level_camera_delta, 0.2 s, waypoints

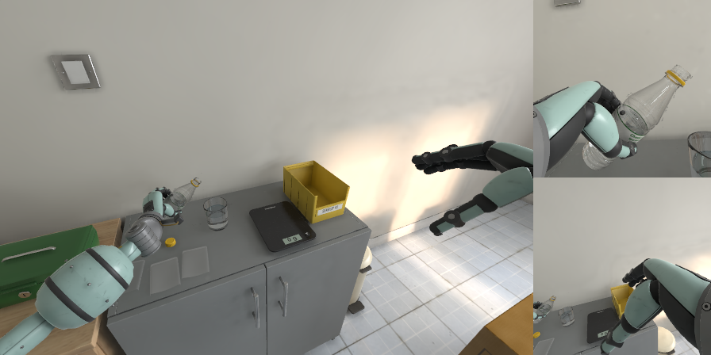R 232 178 267, -63 66 41, 23 -35 91, 96, tips 15 -12 123, 21 106 124, 4 106 125, -13 107 122. L -309 445 595, 14 63 76, 56 59 -59, 52, tips 16 -13 124, 21 -80 125, 4 -81 125, -12 -79 121. Camera 552, 0 50 86, 100 0 0

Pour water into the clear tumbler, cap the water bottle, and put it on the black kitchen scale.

R500500500500500500500 L503493498501500482485t500475495i500513498m500508498r500502500
